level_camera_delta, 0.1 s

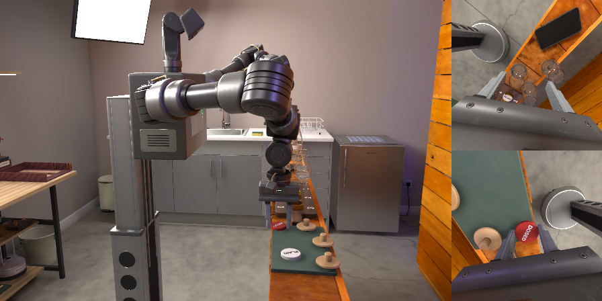R 146 409 974, 0 100 0, -99 0 14, 45. L 243 234 1537, 0 100 0, 96 0 29, 82. Base. Camera 1431, 0 19 98, 100 1 0

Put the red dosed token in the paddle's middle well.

R501489501500500500490 L500500500 B500500500
